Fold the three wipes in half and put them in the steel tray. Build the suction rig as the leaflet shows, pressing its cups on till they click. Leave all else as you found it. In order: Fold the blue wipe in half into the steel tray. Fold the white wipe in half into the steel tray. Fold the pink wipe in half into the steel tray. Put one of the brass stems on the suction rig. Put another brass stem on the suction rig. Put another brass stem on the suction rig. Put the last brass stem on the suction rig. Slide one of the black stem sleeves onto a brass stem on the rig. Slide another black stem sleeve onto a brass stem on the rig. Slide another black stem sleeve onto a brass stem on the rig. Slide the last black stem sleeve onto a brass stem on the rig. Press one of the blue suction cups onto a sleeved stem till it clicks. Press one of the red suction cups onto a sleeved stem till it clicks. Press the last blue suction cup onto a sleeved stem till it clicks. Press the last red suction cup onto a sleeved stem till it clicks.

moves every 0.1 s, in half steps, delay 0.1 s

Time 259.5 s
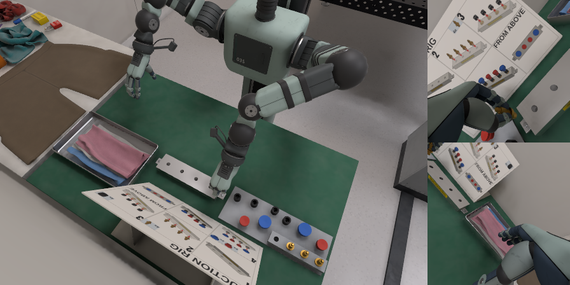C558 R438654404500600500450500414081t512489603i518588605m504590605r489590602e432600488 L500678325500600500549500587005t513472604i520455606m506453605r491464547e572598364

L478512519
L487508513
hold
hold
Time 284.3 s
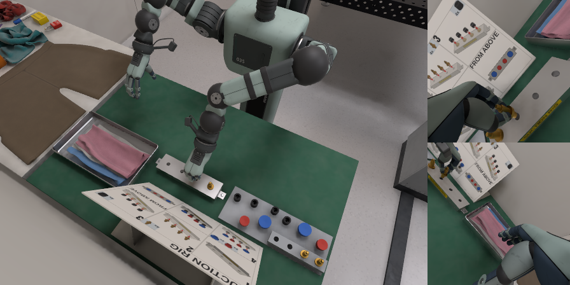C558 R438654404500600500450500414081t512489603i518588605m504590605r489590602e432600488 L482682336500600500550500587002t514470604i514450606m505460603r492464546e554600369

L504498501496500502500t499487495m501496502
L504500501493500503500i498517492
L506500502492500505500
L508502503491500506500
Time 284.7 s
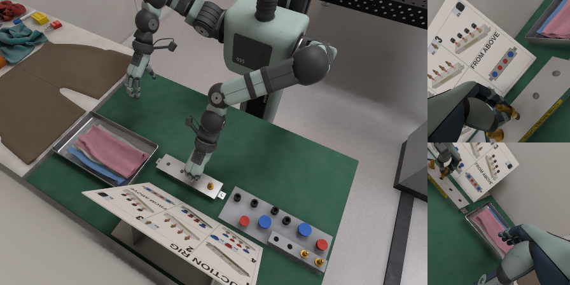C558 R438654404500600500450500414081t512489603i518588605m504590605r489590602e432600488 L483682336499600498550502587003t512470604i520451606m505458604r492464546e554600369

L506502502491500506500t505486495i495516493m500501500
L506504502492500505500
L504506501495500504500t506491497i495511495
L504506501t507490497
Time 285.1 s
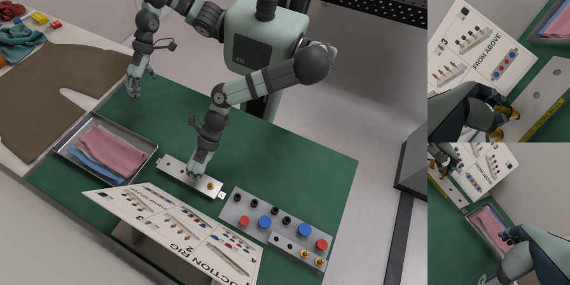C558 R438654404500600500450500414081t512489603i518588605m504590605r489590602e432600488 L483683336496600492549509586001t509469603i523455605m506456605r492464546e555600369

L504506501
L504508501i495510496
L502508501498500499500
L502508501
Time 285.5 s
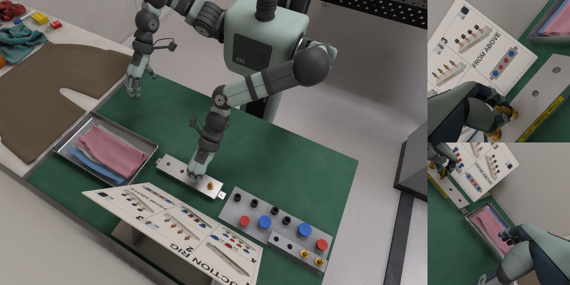C558 R438654404500600500450500414081t512489603i518588605m504590605r489590602e432600488 L484684336495599491549511586003t510471604i521454605m506457605r492464546e555601368

L502508501m500499500
L502508501
L503506499
L503506499
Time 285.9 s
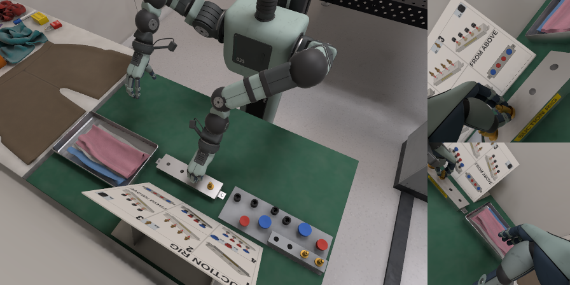C558 R438654404500600500450500414081t512489603i518588605m504590605r489590602e432600488 L483687337495599490549511586003t512471604i520452606m505458604r492464546e554602368

L503508499t504487496i498514494
L502506501
L502504501
L502498501t504486495i495515493m500501500
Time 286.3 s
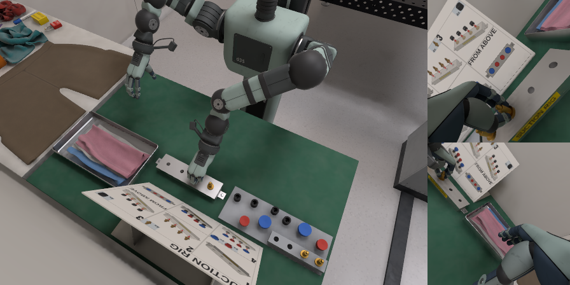C558 R438654404500600500450500414081t512489603i518588605m504590605r489590602e432600488 L484688336495599490549511586003t512471604i521453606m505457604r492464546e553602368

Li495515493
hold
Li500515494m500499500
hold
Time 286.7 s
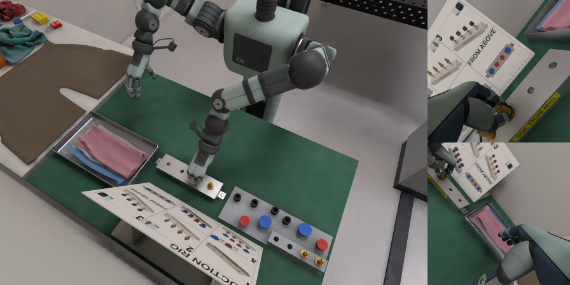C558 R438654404500600500450500414081t512489603i518588605m504590605r489590602e432600488 L483688336495599490549511586003t512471604i519452606m505458604r492464546e553602368

hold
Li495515493m500501499
Lt505489496i495512494
Lt506490497i494511495
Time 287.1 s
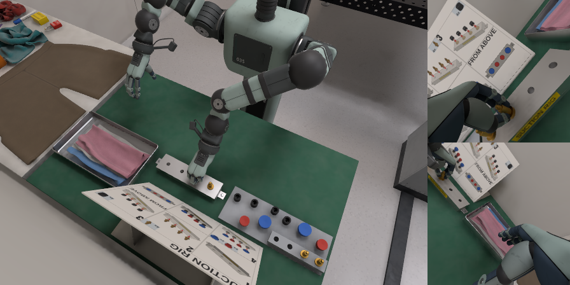C558 R438654404500600500450500414081t512489603i518588605m504590605r489590602e432600488 L483688336495599490549511586002t510470604i523455605m505456605r492464546e553602368

hold
hold
hold
Lt506489497m500499501
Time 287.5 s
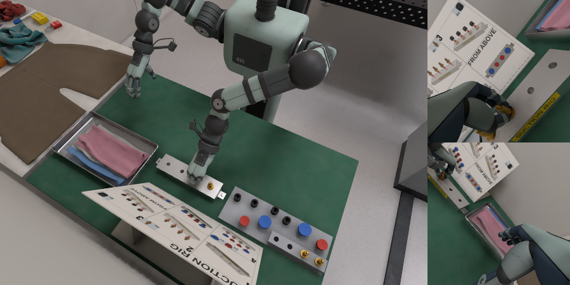C558 R438654404500600500450500414081t512489603i518588605m504590605r489590602e432600488 L483688336495599490549511586003t511471604i521453605m505457604r492464546e553602368

hold
hold
hold
hold
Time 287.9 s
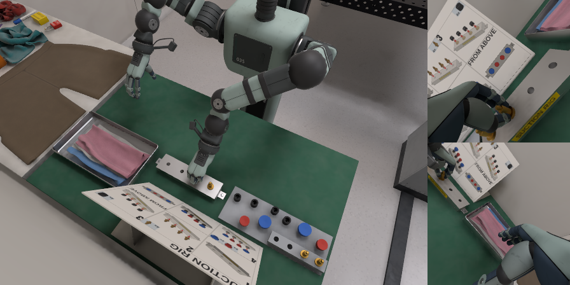C558 R438654404500600500450500414081t512489603i518588605m504590605r489590602e432600488 L483688336495599490549511586003t511471604i521453606m505457604r492464546e553602368

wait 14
Li497511495
Lt503495499i498505498
Lt500501500i500501500
Li501500500m500499500
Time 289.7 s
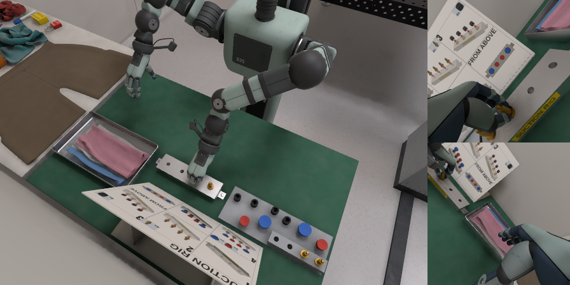C558 R438654404500600500450500414081t512489603i518588605m504590605r489590602e432600488 L483688336495599490549511586004t511471604i520452606m505457604r492464546e553602368

Lt500501500i500500499
Lt500501500i499500499m500498500
Lt500502500i499499500m500497500
Lt500506500i500494500m500492500r500500501
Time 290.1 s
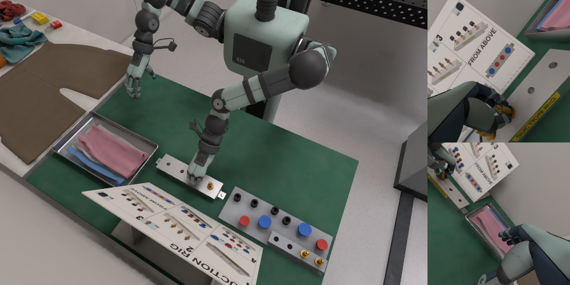C558 R438654404500600500450500414081t512489603i518588605m504590605r489590602e432600488 L483688336495599490549511586007t511473604i521451605m505456604r492464546e553602368

Lt501510500i500490500m500485501r500501504
L504500501t502510500i499490499m500486501
Lt502505500i499494500m500491501r500501504
Lt501500500r500501505
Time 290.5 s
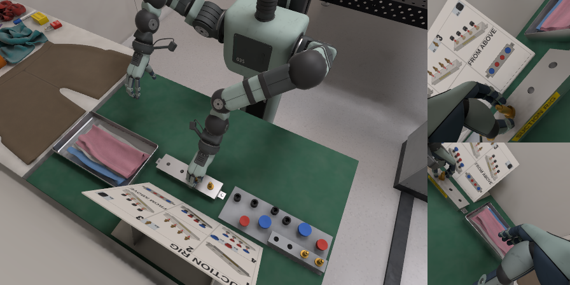C558 R438654404500600500450500414081t512489603i518588605m504590605r489590602e432600488 L484688336495599490549511586028t512482604i520442605m505442605r492465550e553602368

hold
Lr500501504
L502498501
L502488501
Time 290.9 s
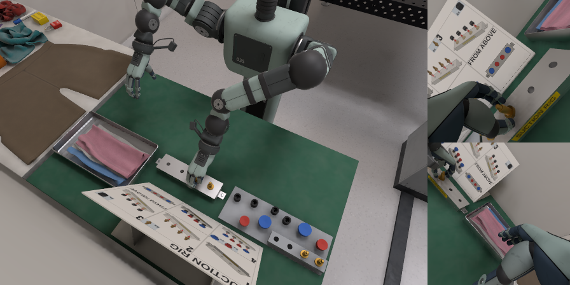C558 R438654404500600500450500414081t512489603i518588605m504590605r489590602e432600488 L484688336495599490549511586028t513481604i520440606m505441605r492466555e553602368

L502474501
L512458493507500497500
L526448481517500492500
L539456470519500493500
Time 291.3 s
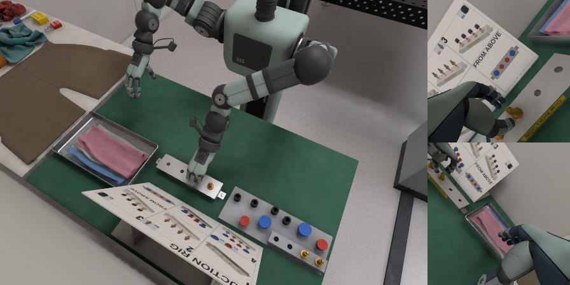C558 R438654404500600500450500414081t512489603i518588605m504590605r489590602e432600488 L485682335497600494550507587028t513481604i520440606m505441605r492466555e555600369

L545478465
L548494462
L551500462
L555498460
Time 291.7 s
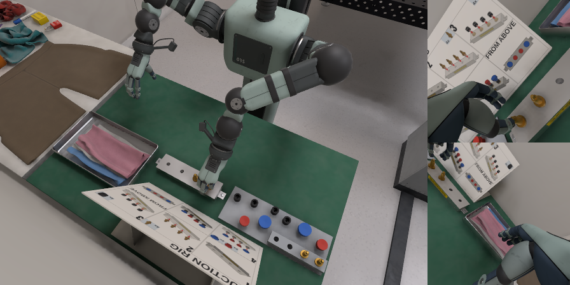C558 R438654404500600500450500414081t512489603i518588605m504590605r489590602e432600488 L494678328499600500550500587028t513481604i520440606m505441605r492466555e565597366

L558498459
L562498457
L563500455
L564500453e550514485
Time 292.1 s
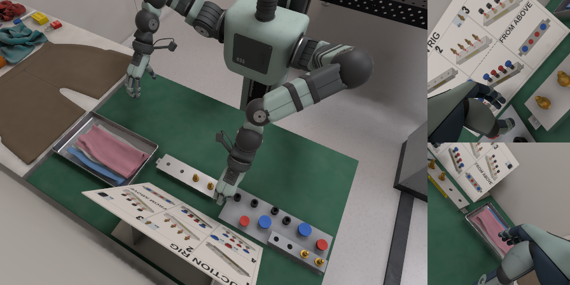C558 R438654404500600500450500414081t512489603i518588605m504590605r489590602e432600488 L507677319499600500550500587028t513481604i520440606m505441605r492466555e576598364

L565498452e549516487
L568498451e547514490
L568498451e545514494
L567500453e542514494
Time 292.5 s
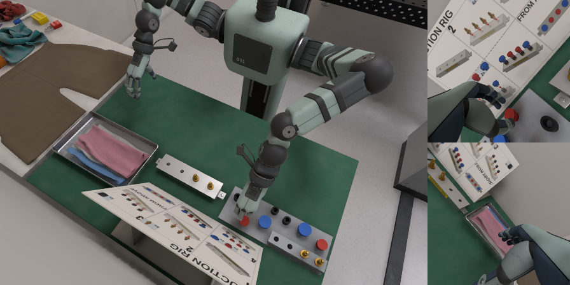C558 R439654404500600500450500414081t512489603i518588605m504590605r489590602e432600488 L521677308499600500550500587028t513481604i520440606m505441605r492466555e588600361

L567500453e539514495
L567498453e537516495
L568500454
L566498455
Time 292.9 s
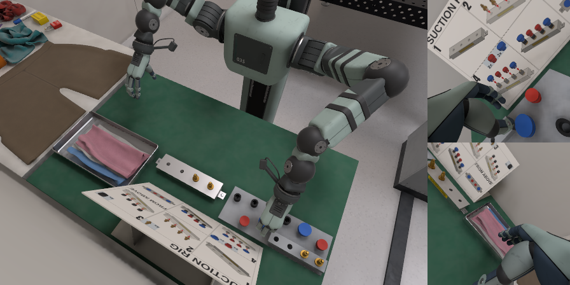C558 R439654404500600500450500414081t512489603i518588605m504590605r489590602e432600488 L535678297499600500550500587028t513481604i520440606m505441605r492466555e597603361

L565498456
L563498458
L561498458
L561506458
